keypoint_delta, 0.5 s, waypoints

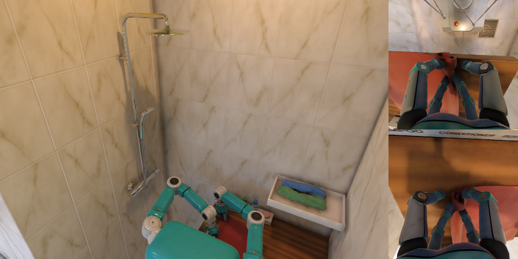R 190 1330 1150, 12 99 -6, 28 -9 -95, 41, tips 0 -30 123, 30 0 123, 0 25 127, -6 0 123. L 109 1331 983, 13 99 -7, -95 11 -28, 35, tips 0 30 123, 30 0 123, 0 -18 127, -6 0 123. Base. Camera 1357, 0 49 87, 100 0 0

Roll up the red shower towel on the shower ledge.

R499500502500499495496501505t500500500i499500500m500494499r501500500 L498498502514498504486502496t500500500i499500500m500507497r501500500
